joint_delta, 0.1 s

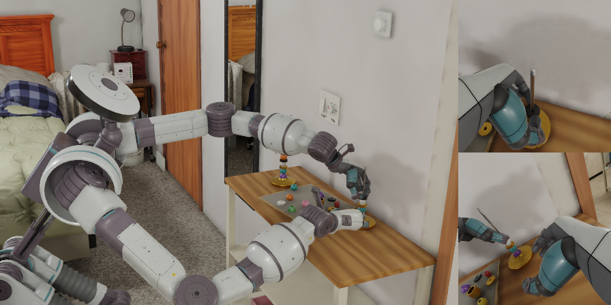R joints 87 38 -41 89 68 -43 61, 941 -106 900, 14 85 -50, 99 -16 -1, 59, tips 22 19 153, 30 98 155, 6 98 154. L joints 132 18 -97 66 61 -68 116, 1045 9 925, 31 -41 -86, -65 -75 13, 17, tips 24 -31 133, 26 -82 135, 9 -55 85. Torso joints 288. Base. Camera 370 -1829 1787, 10 93 -34, 99 -10 0

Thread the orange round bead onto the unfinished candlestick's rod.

Rt500500500i500500500m500501500 L500500500500500500500506t500503500i499495500m500500506 B500500500
